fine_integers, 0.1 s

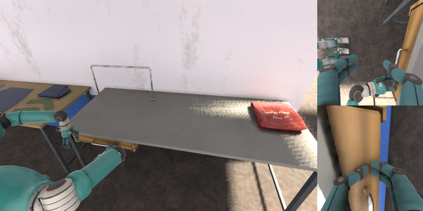R 663 -68 707, 93 0 -37, -37 -1 -93, 4, tips 0 -12 146, 12 10 146, -12 10 146. L 497 135 873, 0 1 -100, 100 1 0, 59, tips 0 39 145, 12 -37 146, -12 -37 147. Base. Camera -128 -669 1683, 80 23 -55, 24 -97 -6
66302,-6789,70699,-14921,14791,-10102,448,0,-1157,14600,1152,1012,14637,-1152,989,14649,49719,13513,87275,-22104,-22221,-88,5922,0,3888,14529,1152,-3743,14642,-1151,-3744,14658,0,0,0

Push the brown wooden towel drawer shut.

65903,-6816,70698,-14926,14799,-10087,712,0,-1405,14673,1152,1049,14621,-1151,1043,14639,49529,13500,87275,-22143,-22262,-192,6074,0,3920,14532,1151,-3843,14642,-1151,-3782,14661,2,-1,0
